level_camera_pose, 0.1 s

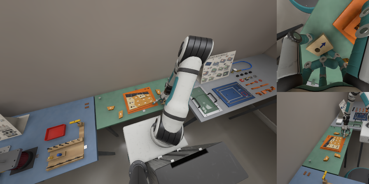R 260 847 459, 0 100 0, -5 0 100, 49, tips 0 -48 147, 112 -37 129, 13 18 147, -15 21 147, 20 7 93. Base. Camera 867, 0 83 56, 100 0 0
R565712365500600500495500600049t500500500i500500500m500500500r500500500l500500500 B500500500

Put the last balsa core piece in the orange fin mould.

R565712365500600500495500600047t500506500i499501500r501499500
